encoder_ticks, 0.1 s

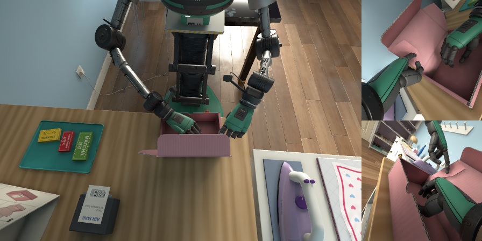R joints 50 30 -69 78 99 -24 -52, 537 35 826, 20 40 -90, 40 80 44, 28, tips 15 26 124, 21 68 125, 4 69 125, -13 70 122, -28 71 110. L joints 25 24 -16 102 36 -68 -7, 558 157 905, 14 -8 -99, -87 47 -16, 0, tips 32 -83 88, 24 -137 103, 5 -40 64, -10 -37 59, -21 -38 54. Torso joints 293. Base. Camera 861 28 1551, -47 -6 -88, -10 99 -2
2613,2385,1265,2941,3170,1781,1461,28,15,26,124,21,68,125,4,69,125,-13,70,122,-28,71,110,2332,2324,1864,3208,2460,1277,1969,0,32,-83,88,24,-137,103,5,-40,64,-10,-37,59,-21,-38,54,293,0,0,2048

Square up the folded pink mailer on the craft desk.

2604,2381,1268,2930,3178,1779,1444,43,15,10,125,21,68,125,4,69,125,-13,70,122,-27,71,110,2345,2318,1859,3183,2459,1285,1962,0,32,-83,88,16,-150,86,6,-40,64,-11,-36,59,-21,-38,54,292,0,0,2048
